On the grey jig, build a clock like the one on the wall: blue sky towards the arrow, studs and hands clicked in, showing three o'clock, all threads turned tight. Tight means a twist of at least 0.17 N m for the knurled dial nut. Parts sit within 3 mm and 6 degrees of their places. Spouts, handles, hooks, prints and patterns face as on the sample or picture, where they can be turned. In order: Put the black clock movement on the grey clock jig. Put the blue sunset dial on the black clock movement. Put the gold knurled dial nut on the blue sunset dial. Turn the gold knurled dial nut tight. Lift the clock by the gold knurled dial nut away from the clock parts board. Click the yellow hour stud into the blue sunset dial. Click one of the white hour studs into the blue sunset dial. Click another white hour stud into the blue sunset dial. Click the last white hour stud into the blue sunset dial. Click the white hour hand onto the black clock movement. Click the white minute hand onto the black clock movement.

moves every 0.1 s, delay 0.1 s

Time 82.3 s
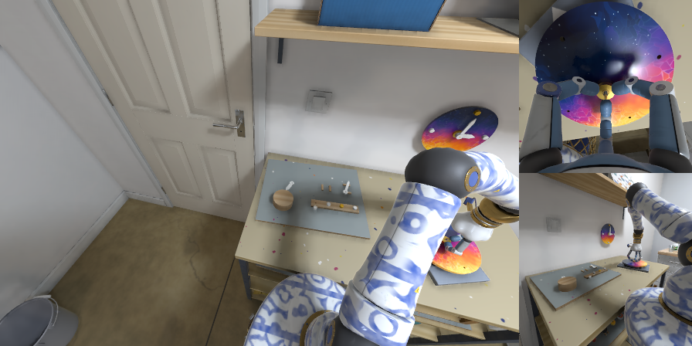C548 R655658318502600503534502406021t500481632i517509633m484510632e579565308

R500500500501550501500
R499500500501548501500t500506496i492496495m507495495
R499500500501540501500t500502499i497499499m503498499
R500499500501528500500t500499500i501500500m500501500
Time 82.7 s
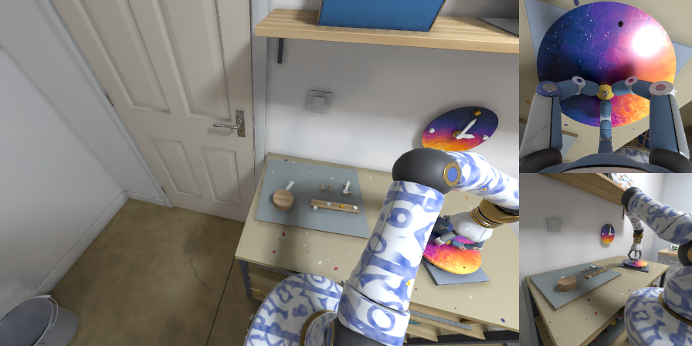C548 R655658318502600503464504407022t500481633i516509633m484510632e577569312

R500500500501515500500t500498500i502501500m499501500
R500500500t500498500m498501500
Rt500497500i503502500m497501500
Rt500496500i504503500m496502500
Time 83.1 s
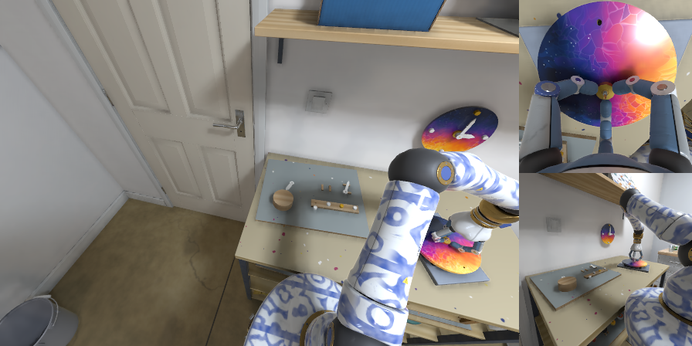C548 R655658318502600504452504412026t500479633i518510633m482511632e577569313

hold
R500500500499492500500
R500500500499481500500
R500500500499468499500
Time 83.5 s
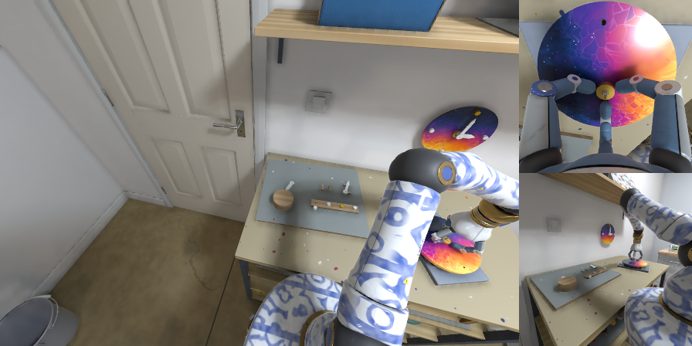C548 R655658318502600503465504406033t500476633i522512633m479512632e577568312

R500499499499457499500
R500499499499452499500
R500500500498450499500
R500500500498449499500
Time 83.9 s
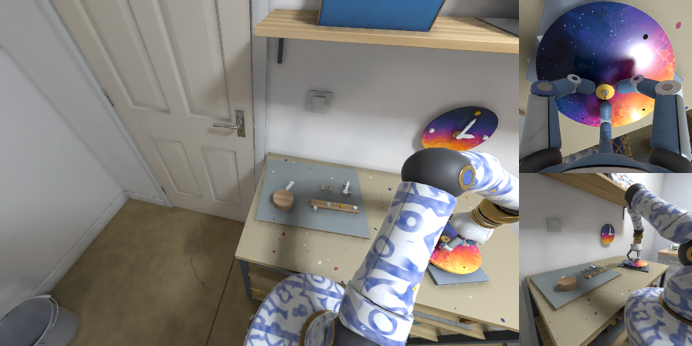C548 R655658318502600503535502406033t500475633i522512633m479512632e580564307

R500500500499450499500
R500500500499450500500
R499500500499450500500
R500500500499450499500
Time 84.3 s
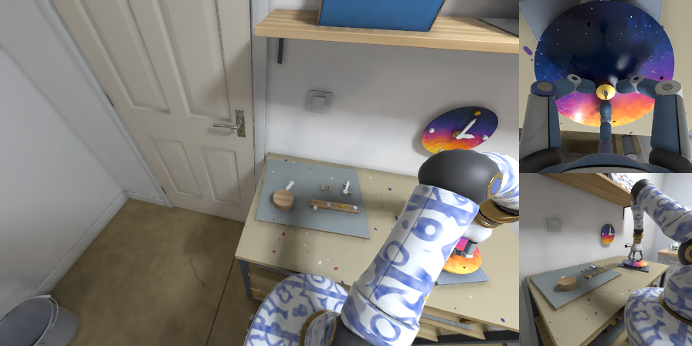C548 R655658318502600503590500457033t500475633i522512633m479512632e583560301

R500499499499450499500
R500500499499449500500
R500500500499449500500
R500500500499450500500
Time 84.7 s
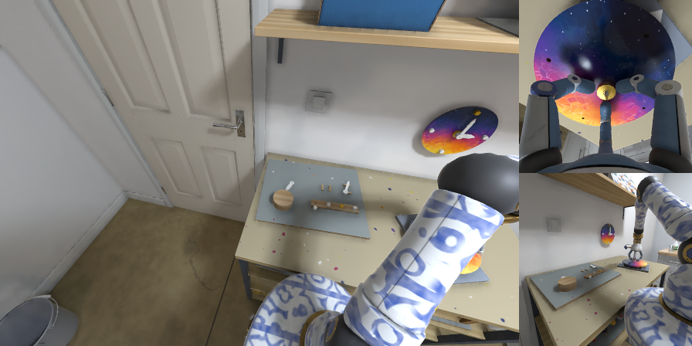C548 R655658318501600503594498534033t500475633i522512633m479512632e586557296

R500500500499450500500
R500500500500450499500
R500500500500450499500
R500500500499450500500
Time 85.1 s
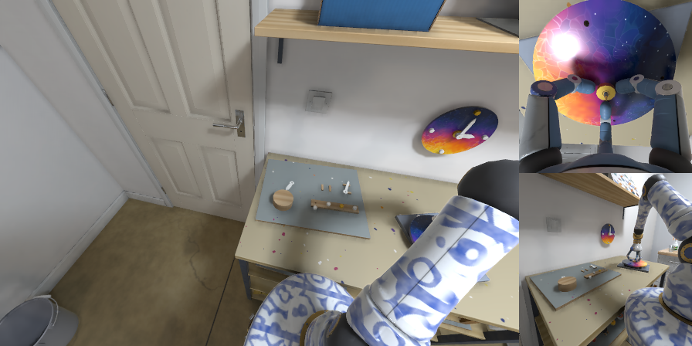C548 R655658318501600502544497590033t500475633i522512633m479512632e589556290

R500500500499450500500
R499500500499450500500
R499500500500450500500
R500500500500450500500
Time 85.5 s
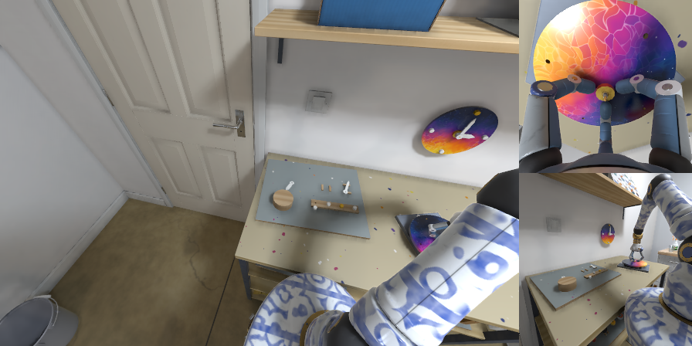C548 R655658318500600501468499595033t500475633i522512633m479512632e593555285

R500501500500449500500
R500501500500450500500
R500500500500450500500
R500500499500450500500
